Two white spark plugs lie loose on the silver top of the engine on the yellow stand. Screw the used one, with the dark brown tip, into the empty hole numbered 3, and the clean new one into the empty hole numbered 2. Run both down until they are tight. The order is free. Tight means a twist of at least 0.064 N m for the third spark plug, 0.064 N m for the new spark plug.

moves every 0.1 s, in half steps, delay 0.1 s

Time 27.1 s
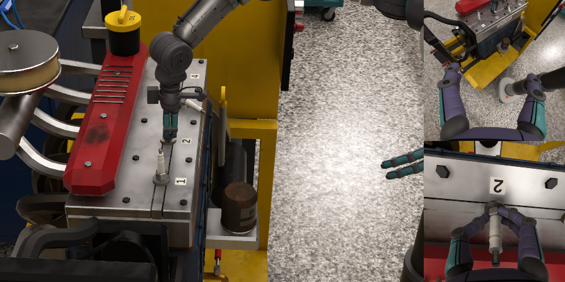C536 R477693520495600500483499401009t500489594i508509595m492511595e521619540 L564635426450565558575499566083t500550596i508451597m492451597e635584407

R498498499494606501500
R498498499494606499500
R498498499494606499500e499496496
R498498499496608501500
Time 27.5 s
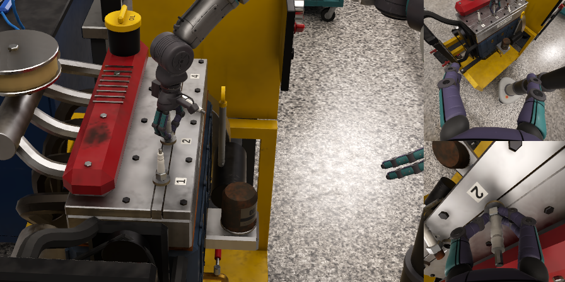C536 R478693520495600500424496435009t500489594i508509595m492511595e521618539 L564635426450565558575499566083t500550596i508451597m492451597e635584407

R498498500496608501500m500472482
R498496500494606499500
R498496500494606499500e500496498
R499498502494608501500
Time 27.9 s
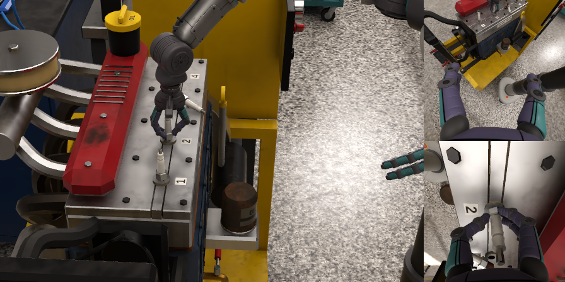C536 R477693519495600500401495510009t500490593i508509595m492511596e520617538 L564635426450565558575498566083t500550596i508451597m492451597e635583407

R499498502494608501500
R499498502496606499500
R500498502494606499500
R501498504494606501500
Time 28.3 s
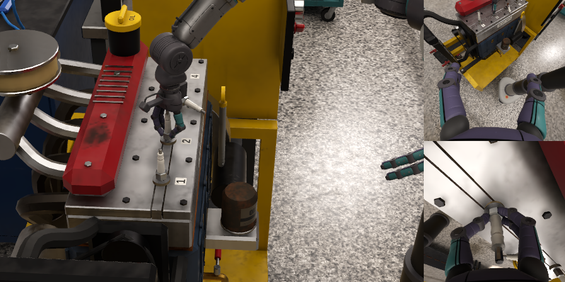C536 R477693519495600500438497579009t500490594i508509595m492511596e520616535 L564635426450565558575498566083t500550596i508451597m492451597e635583407

R501498504494606499500e501492494
R502496501496604499500
R502496501496588499500 L502498501
R502498501496566499500
